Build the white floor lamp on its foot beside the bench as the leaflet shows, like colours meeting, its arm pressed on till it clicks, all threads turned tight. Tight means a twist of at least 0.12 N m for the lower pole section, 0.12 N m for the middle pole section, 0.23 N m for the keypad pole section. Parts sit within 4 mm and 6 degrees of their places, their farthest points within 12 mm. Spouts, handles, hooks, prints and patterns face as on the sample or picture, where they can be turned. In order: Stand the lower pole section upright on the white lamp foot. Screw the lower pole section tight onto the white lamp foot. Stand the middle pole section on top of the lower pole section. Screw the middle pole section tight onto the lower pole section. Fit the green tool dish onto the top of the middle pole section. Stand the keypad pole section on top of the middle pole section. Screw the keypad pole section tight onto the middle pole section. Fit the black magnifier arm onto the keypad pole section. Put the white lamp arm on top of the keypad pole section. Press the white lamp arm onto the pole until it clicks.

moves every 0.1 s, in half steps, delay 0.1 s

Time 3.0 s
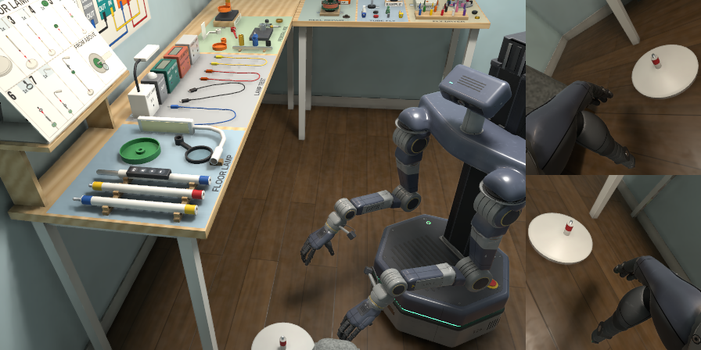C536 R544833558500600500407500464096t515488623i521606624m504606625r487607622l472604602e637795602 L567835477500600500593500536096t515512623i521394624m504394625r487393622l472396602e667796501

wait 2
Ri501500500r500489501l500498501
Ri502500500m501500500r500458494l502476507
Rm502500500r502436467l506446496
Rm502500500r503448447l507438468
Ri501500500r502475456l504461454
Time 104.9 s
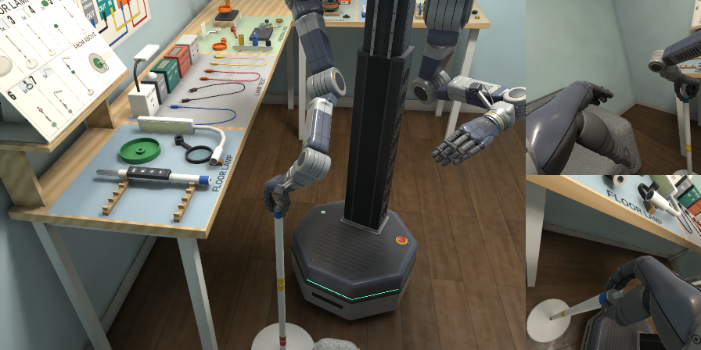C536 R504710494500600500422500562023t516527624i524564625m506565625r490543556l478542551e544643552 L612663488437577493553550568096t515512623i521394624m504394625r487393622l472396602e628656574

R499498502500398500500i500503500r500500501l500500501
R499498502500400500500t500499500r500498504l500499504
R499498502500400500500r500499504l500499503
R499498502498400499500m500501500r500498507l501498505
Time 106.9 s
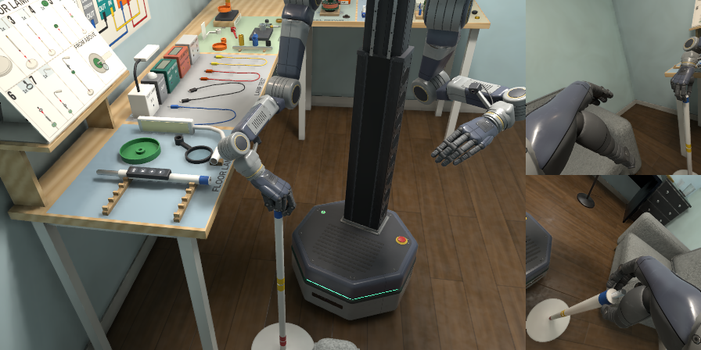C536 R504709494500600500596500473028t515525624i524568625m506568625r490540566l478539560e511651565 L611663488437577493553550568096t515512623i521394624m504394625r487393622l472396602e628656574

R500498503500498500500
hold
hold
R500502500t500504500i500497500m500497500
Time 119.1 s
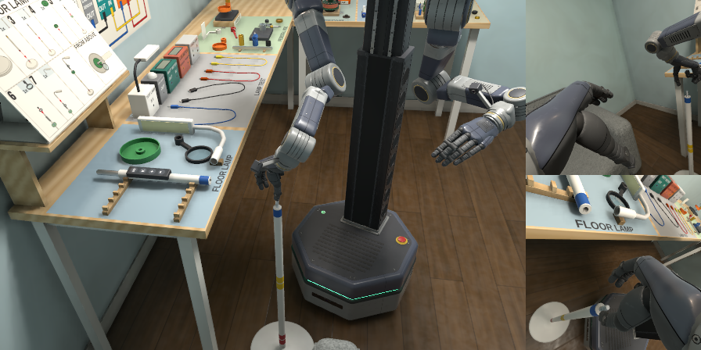C536 R496691495500600500445500584049t515515625i523579625m506579625r490540565l479539557e540636544 L612663488437577493553550568096t515512623i521394624m504394625r487393622l472396602e628655574

R398472522500472500500
R397476523502470501500l500500502
R399478527500470503500
R399480530499472502500
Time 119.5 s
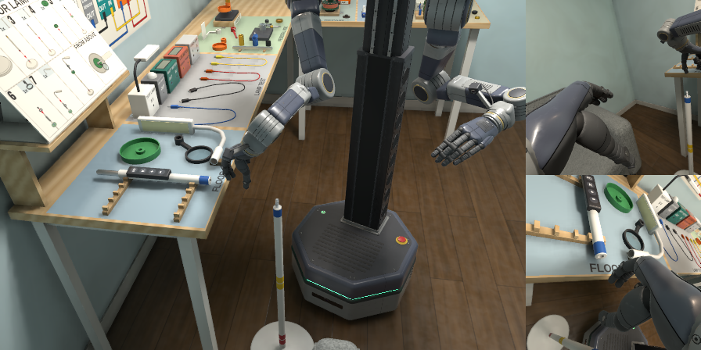C536 R474684499501600500429500570049t515515625i523579625m506579625r490540566l479539559e533640547 L611663488437577493553550568096t515512623i521394624m504394625r487393622l472396602e628655574

R400480531499470502500
R399482536499470502500e470510511
R401482540500472500500
R405482545500472500500
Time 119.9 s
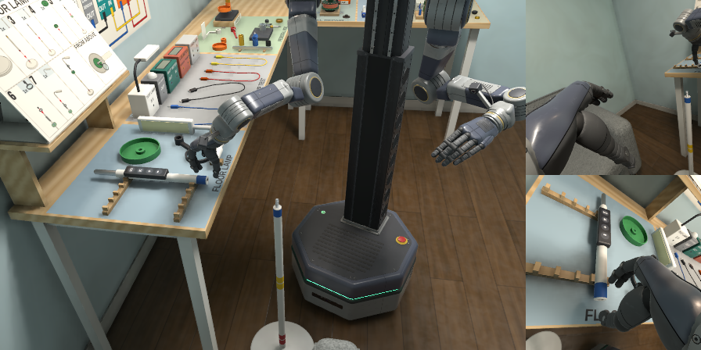C536 R451680506500600500415500552049t515515625i523578625m506579625r490540566l479539559e526643550 L611663488437577493553550568096t515512623i521394624m504394625r487393622l472396602e628655574

R406482546499470502500
R408482551499470502500
R410482555500470500500
R413482557502470501500
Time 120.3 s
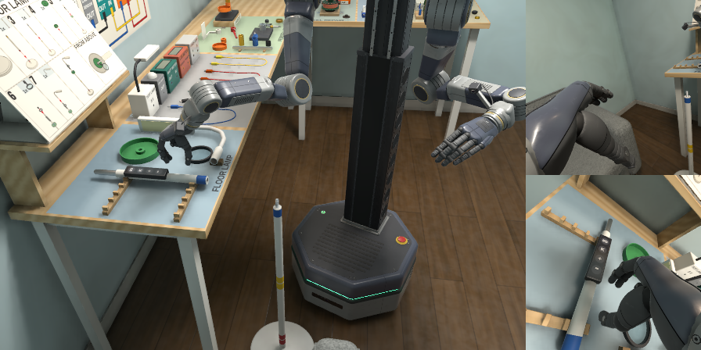C536 R430676516501600500405501532049t515515625i523579625m506579625r490540566l479539559e517644553 L611663488437577493553550568096t515512623i521394624m504394625r487393622l472396602e628655574

R416480563500472503500
R419482565499472502500
R422484571499470502500
R427486577500470500500
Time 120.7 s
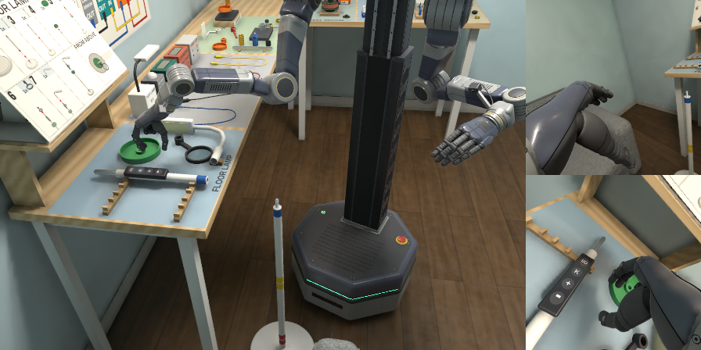C536 R411672530500600500401500510049t515515625i523579625m506579625r490540566l479539559e506643556 L611663488437577493553550568096t515512623i521394624m504394625r487393622l472396602e628655574

R435492581500470500500
R446502580499470502500e456492521
R463514563499474502500
R483522536502478501500
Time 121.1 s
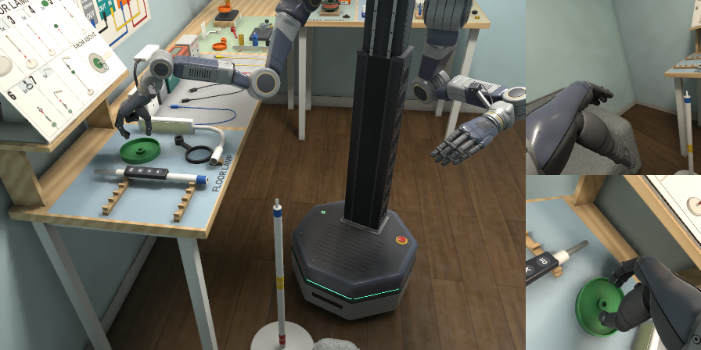C536 R396671547501600500401500487049t515515625i523579625m506579625r490540566l479539559e495641561 L611663488437577493553550568096t515512623i521394624m504394625r487393622l472396602e628655574

R496518515502486501500
R502508504
R502500501500498500500
hold
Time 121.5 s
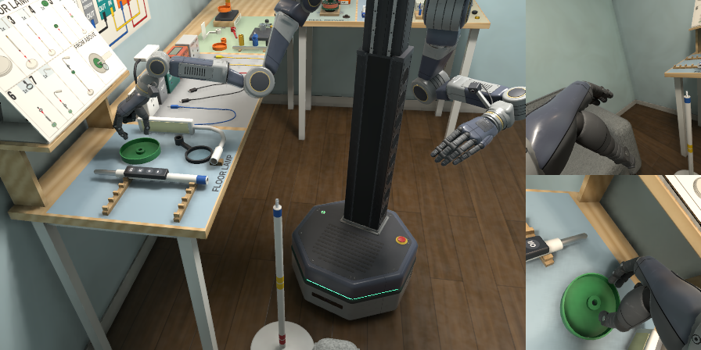C536 R393675552500600500403500477049t515515625i523579625m506579625r490540566l479539559e493642564 L611663488437577493553550568096t515512623i521394624m504394625r487393622l472396602e628656574

hold
R503516500t500505500i500495500m500495500
R503536500
R503550500t500505500m500495500
